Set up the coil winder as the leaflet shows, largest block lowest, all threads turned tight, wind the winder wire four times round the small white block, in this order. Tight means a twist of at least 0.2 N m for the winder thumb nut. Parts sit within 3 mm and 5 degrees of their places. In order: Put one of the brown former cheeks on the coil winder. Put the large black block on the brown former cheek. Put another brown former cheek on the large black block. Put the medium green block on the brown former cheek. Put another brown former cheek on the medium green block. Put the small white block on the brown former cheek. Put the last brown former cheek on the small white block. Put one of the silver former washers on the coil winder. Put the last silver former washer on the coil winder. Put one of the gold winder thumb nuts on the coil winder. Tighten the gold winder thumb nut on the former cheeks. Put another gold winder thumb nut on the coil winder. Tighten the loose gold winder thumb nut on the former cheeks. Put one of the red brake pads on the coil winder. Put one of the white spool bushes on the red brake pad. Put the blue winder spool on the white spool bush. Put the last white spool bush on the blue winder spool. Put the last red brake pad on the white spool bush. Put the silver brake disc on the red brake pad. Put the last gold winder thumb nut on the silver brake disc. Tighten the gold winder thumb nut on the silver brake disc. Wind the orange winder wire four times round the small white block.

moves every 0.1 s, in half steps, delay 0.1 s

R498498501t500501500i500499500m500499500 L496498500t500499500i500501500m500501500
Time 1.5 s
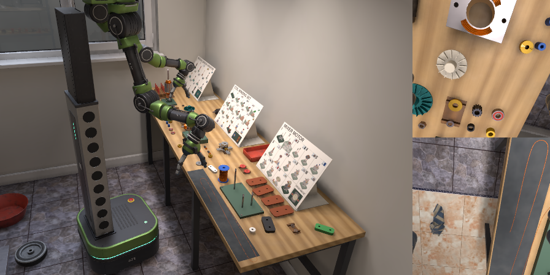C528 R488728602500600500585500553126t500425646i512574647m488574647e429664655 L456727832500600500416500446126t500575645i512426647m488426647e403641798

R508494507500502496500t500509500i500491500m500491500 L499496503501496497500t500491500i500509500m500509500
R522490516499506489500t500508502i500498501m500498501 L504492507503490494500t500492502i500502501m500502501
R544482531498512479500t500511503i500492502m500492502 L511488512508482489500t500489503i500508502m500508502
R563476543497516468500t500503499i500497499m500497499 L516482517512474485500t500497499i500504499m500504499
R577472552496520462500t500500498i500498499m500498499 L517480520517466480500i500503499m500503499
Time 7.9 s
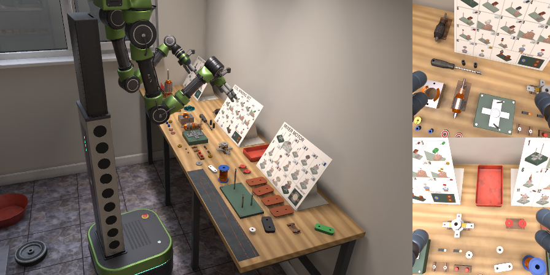C528 R534663681551582526546500411108t500437646i512562647m488562647e446667630 L487663769551582527546500411108t500563645i512438647m488438647e392667731

B505427485
B505427484
B505428484
B505429485
B505431486
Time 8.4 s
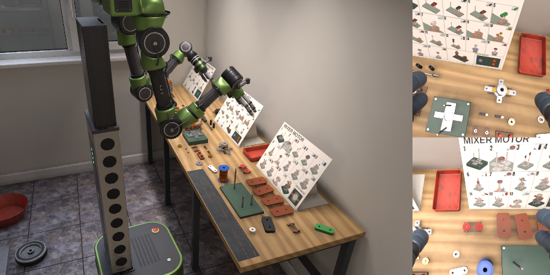C528 R555663640552582524541500409108t500437646i512562647m488562647e463667595 L513663731552582524542500409108t500563645i512438647m488438647e415667699

B505433486
B505437487
B505441487
B504445488
B504450489
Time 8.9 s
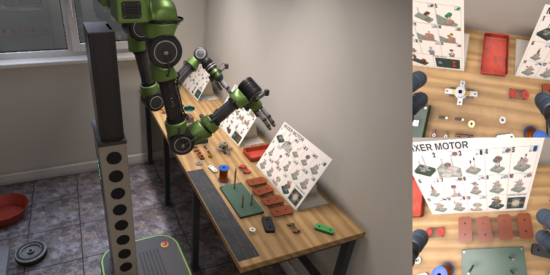C528 R571664604553582521537500407108t500437646i512562647m488562647e478667562 L533663697553582521537500407108t500563645i512438647m488438647e434667668

B503456491
B503463492
B502469494
B502475495
B501480496
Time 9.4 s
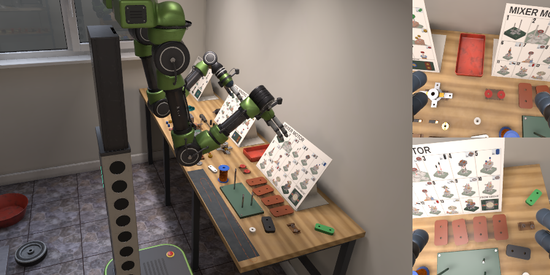C528 R579663582554582520534500406108t500437646i512562647m488562647e486667541 L544663676554582520534500406108t500563645i512438647m488438647e446667649

B501486498
hold
hold
hold
hold
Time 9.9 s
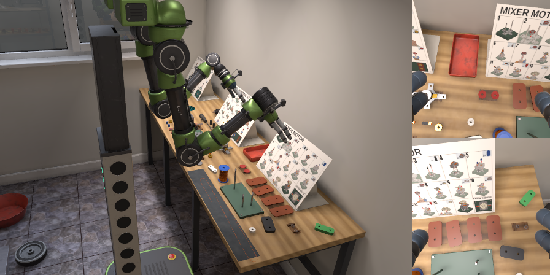C528 R582663577554582519534500406108t500437646i512562647m488562647e488667535 L548663671554582520534500406108t500563645i512438647m488438647e449667643

hold
hold
L501502497
hold
hold
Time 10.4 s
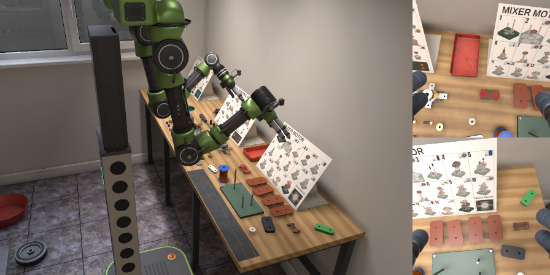C528 R580663579554582519534500406108t500437646i512562647m488562647e488667535 L546663673554582519534500406108t500563645i512438647m488438647e449667643

hold
hold
hold
R501506502498500505500t500502500i500498500m500498500 L489494508498494501500
R505516504496500514500t500511500i500489500m500489500 L477488521497488504500
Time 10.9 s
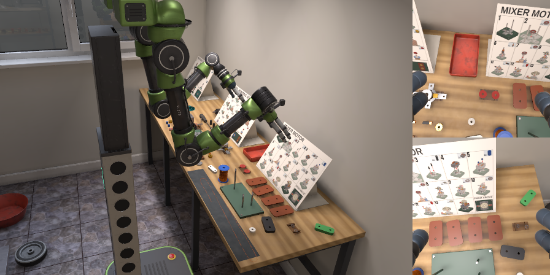C528 R581663578554582519534500406108t500437646i512562647m488562647e488667535 L547663672554582519534500406108t500563645i512438647m488438647e449667643

R511546512493500522500t500512500i500488500m500488500 L456486541495480507500
R515576519491498530500t500512500i500488500m500488500 L439490561493474508500
R518604526490498532500t500511500i500488500m500488500 L423500577491472509500
R519618531490498532500t500506500i500495500m500495500 L414506586491470509500
R519624531489500531500t500502500 L410512590491470509500
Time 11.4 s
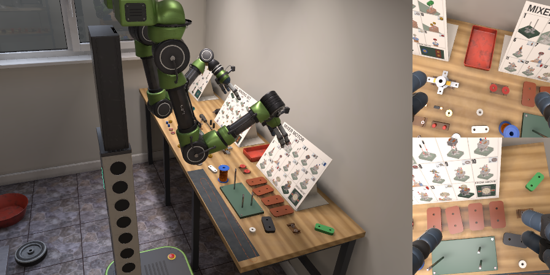C528 R583675582539591515534501406076t500453646i512546647m488546647e493666537 L536661683547585523547497412108t500563645i512438647m488438647e447667644

R518626529491498530500t500503500i500497500m500497500 L411518589491470509500
R518628526490498528500t500512499i500490500m500490500 L418524584491470509500
R518628526492498527500t500503500i500498500m500498500 L426526575490472507500
R517628527492500527500t500511498i500491499m500491499 L445528554492476506500
R516628526492500527500t500495500i500503500m500503500 L462526536494482505500
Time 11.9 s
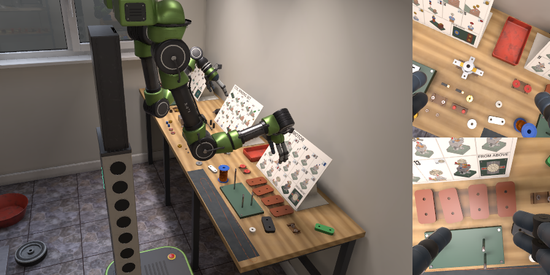C528 R587701588519598508535501406062t500461645i512540647m488540647e501664540 L519665701538589525564494424108t500563645i512438647m488438647e443668645

R513622520491500525500 L480518517497488504500
R511612517491498523500
R508590511494498519500i500502500m500502500
R505566506496500514500
R501538502497500508500
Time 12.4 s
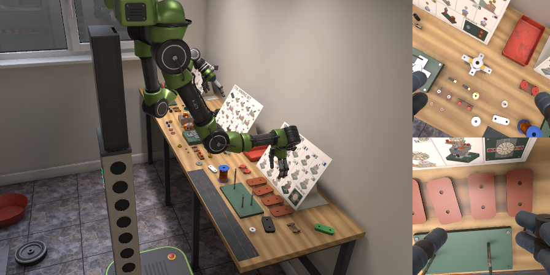C528 R589724592502600503535502407068t500457645i512542647m488542647e512659545 L516668705534590526569494428108t500563645i512438647m488438647e442668644

R499518498
hold
hold
hold
hold
hold
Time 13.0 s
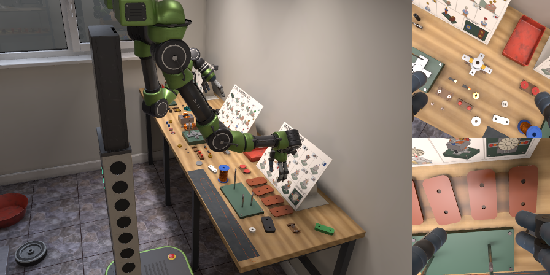C528 R589727593499600502535502406068t500457645i512542647m488542647e516657546 L516668705534590526569494428108t500563645i512438647m488438647e442668644

R501502497
R503504496 L502502495
hold
L501504493
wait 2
L500500496
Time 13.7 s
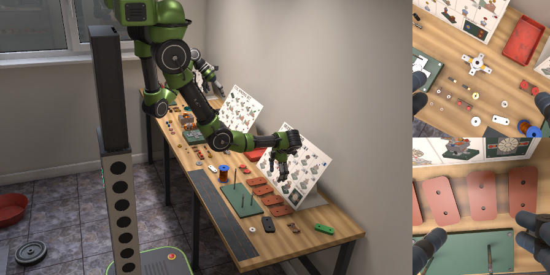C528 R590727593499600502535502406068t500457645i512542647m488542647e516657546 L516669705534590526569494428108t500563645i512438647m488438647e441668644

hold
R498504496 L501502497
R498514496e497510508 L501512497e507510514
R498528496e497526508 L500526496e507524514
R499546498e500542509 L500544496e507542512
R501562497e500550509 L500560496e503552510
R501568497e501554511 L500568496e502556508
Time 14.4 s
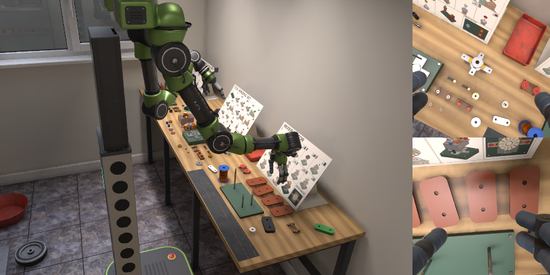C528 R589731592499600502535502406068t500457645i512542647m488542647e516660546 L516672705534590526569494428108t500563645i512438647m488438647e441671644

R501568497e500556509 L498568496e502556508
R499562498e497556508 L498562496e505556509
R499560498e497556508 L498558496e506556511
R499560498e497556508 L500558496e507556512
R498558496e497558508 L500558496e507556512
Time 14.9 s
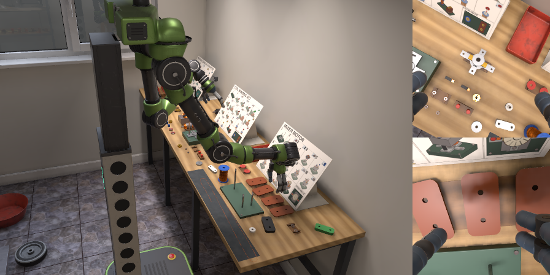C528 R590744593499600502535502406068t500457645i512542647m488542647e516671546 L516685705534590526569494428108t500563645i512438647m488438647e441683643

R499556498e497558508 L500556496e507556512
R498556496e497558508 L500554496e507556514
R499550498e497558506 L498548496e509556518
R499536498e497548506 L499536498e509544518
hold
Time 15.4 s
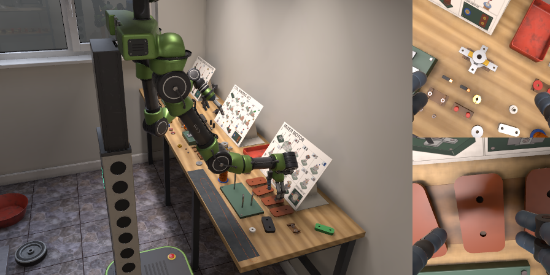C528 R589755592499600502535502406068t500457645i512542647m488542647e516683546 L516696704534590526569494428108t500563645i512438647m488438647e441694644

L501508497500500500500
L500502496
hold
hold
R498518496
R498534496
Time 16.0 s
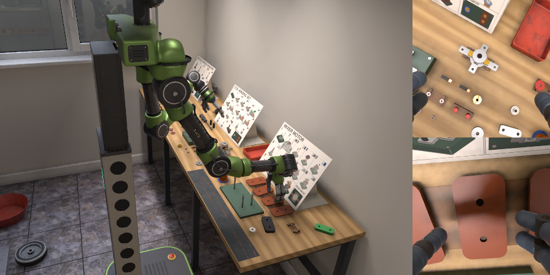C528 R589757593499600502535502406068t500457645i512542647m488542647e516687546 L516698705534590526569494428108t500563645i512438647m488438647e442698644

R498544496
R498542496
R499530498502500499500
hold
hold
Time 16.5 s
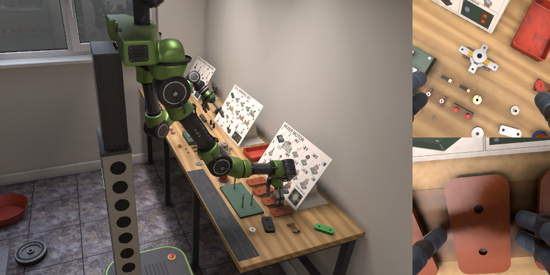C528 R589764592499600502535502406068t500457645i512542647m488542647e517686547 L516698705534591526569494428108t500563645i512438647m488438647e442698644

Rt500505500i500495500m500495500
hold
Rt500505500
R499506498t500505500i500495500m500495500
Rt500505500i500495500m500495500
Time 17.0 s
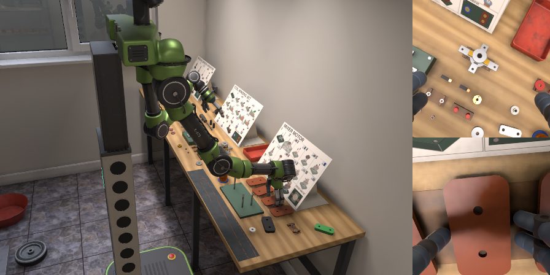C528 R589764592500600502535502406062t500461645i512540646m488540646e517686547 L516698704534591526569494428108t500563645i512438647m488438647e442698644

Rt500505500i500495500
Rt500505500i500495500m500495500
Rt500499500i500499500m500495500
Rt500501500m500499500
Rt500504499i500497500m500497500
Rt500509499i500494500m500495500
Rt500510498i500492499m500493499
hold
Ri500491499m500491499
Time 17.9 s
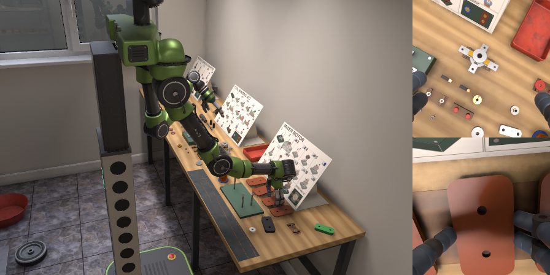C528 R589764592500600502535502406054t500467645i512538646m488538646e518686547 L516698705534591526569494428108t500563645i512438647m488438647e442698644

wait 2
R496486497
R496464497
R487432493
R472410485
R449402477
R427406468
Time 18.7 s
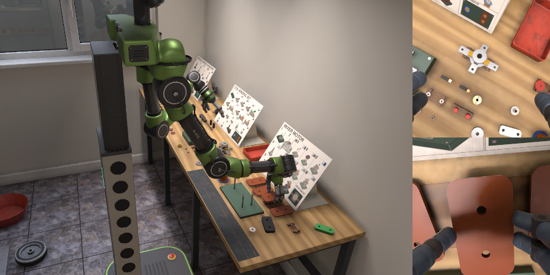C528 R588756592500600502535502406054t500467645i512538646m488538646e513688545 L516698705534591526569494428108t500563645i512438647m488438647e442698644

R410418462498500501500
R398430456
R392448453
R389466452498500501500
R401494457
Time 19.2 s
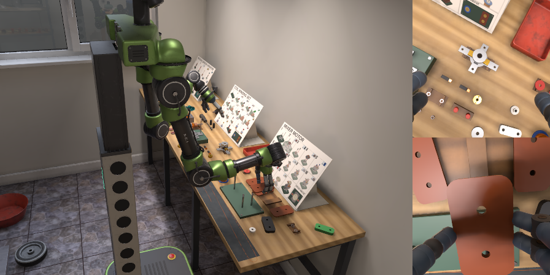C528 R571739585500600502535502406054t500467645i512537646m488538646e496695540 L516698705534591526569494428108t500563645i512438647m488438647e442698644

R421520465498502501500
R449536477
R475540486
R492528493
hold
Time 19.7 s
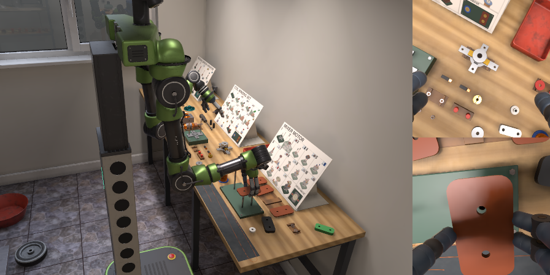C528 R556741579500600501535501406054t500467645i512537646m488538646e481698535 L516698704534590526569494428108t500563645i512438647m488438647e442698645

hold
hold
hold
R498504496
R498510496
R500514496499498498500
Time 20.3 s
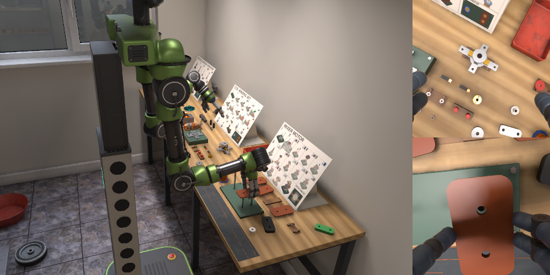C528 R556743579500600501535501406054t500467645i512537646m488538646e480698535 L516698704534591526569494428108t500563645i512438647m488438647e442698645

R501516497
R501512497
R499508498
hold
hold
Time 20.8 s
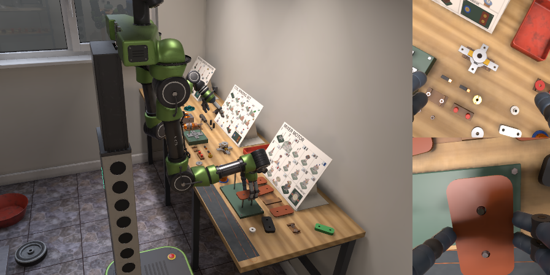C528 R556745579501600500535500406054t500467645i512537646m488537646e480698535 L516698705534591526569494428108t500563645i512438647m488438647e442698645

hold
R501518497
R500536496
R498556496
R498566496
R499566498
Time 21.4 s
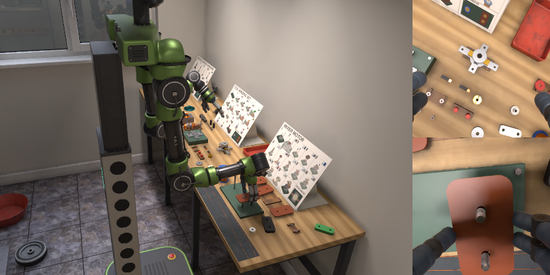C528 R556751579501600500535500406054t500467645i512537646m488537646e480698535 L516698705534591526569494428108t500563645i512438647m488438647e442698645

R499560498t500506499i500494499m500495499
R501548497t500502500i500498500m500498500
R500534496t500499500i500501500m500501500
R500520496t500498500i500502500m500502500
Rt500497500i500504500m500503500
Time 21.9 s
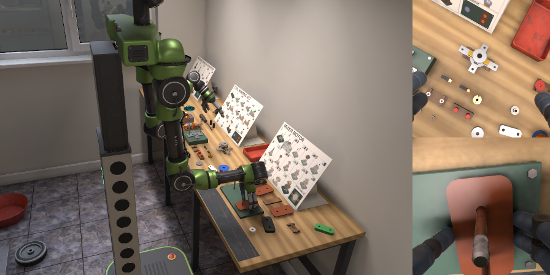C528 R556761579501600500535500406056t500465645i512538646m488538646e480698535 L516698705534591526569494428108t500563645i512438647m488438647e442698645

Rt500496500i500505500m500505500
Rt500492500i500506500m500506500
Rt500492500i500505500m500506500
Rt500492501i500505501m500506501
Rt500495500
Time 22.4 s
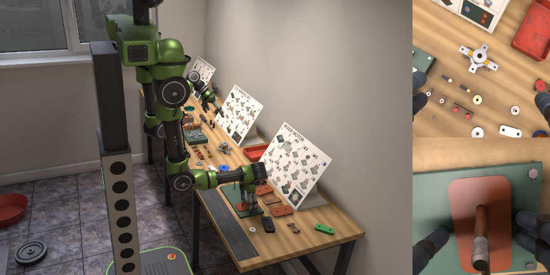C528 R556761579501600500535500406068t500458645i512543646m488542646e480698535 L516698705534591526569494428108t500563645i512438647m488438647e442698645

Rt500497500m500504501
Rt500502500i500499500m500499500
Rt500507500i500495500m500495500
Rt500511500i500492500m500492500
Rt500510499m500492500
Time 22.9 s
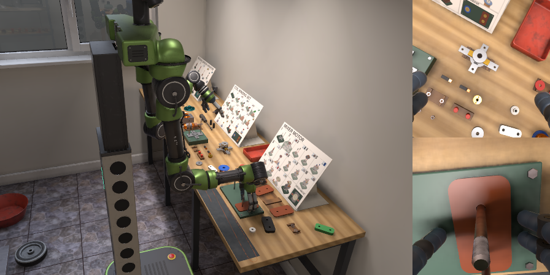C528 R556761579501600500535500406069t500457645i512543647m488543646e480698535 L516698705534591526569494428108t500563645i512438647m488438647e442698645

R499502498i500493500m500492500 L498496496
R499488498t500501500i500496500m500496500e498482501 L498484496e503482510
R497470499t500494501i500502500m500502500e498464501 L499464498e504464512
R499448498t500493501m500505500e498448501 L501446497e507448512
R498510496e502480504 L498508496e493480495
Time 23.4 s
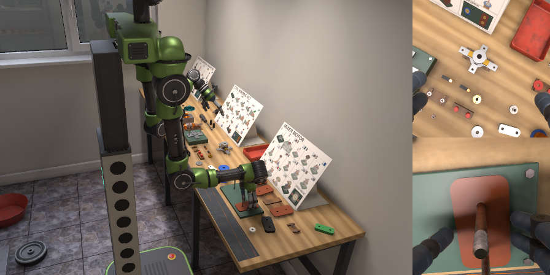C528 R556758579501600500535500406059t500462645i512538647m488538646e480696535 L516695705534591526569494428108t500563645i512438647m488438647e442696645

Rt500497500e501516502 L497528495e498516501
Re498540501 Le503540510
Ri500501500
hold
R499498498 L498498496
